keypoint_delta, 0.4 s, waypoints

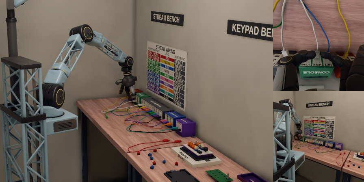R -36 753 3023, 13 98 12, -40 -6 92, 14, tips 0 -20 158, 30 125 157, 0 17 160, -30 121 160. Base. Camera 818, 0 23 97, 100 -1 0

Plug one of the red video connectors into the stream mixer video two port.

R556475364474502463466505488t500494500i500500500m500507500r500505496 B500500500
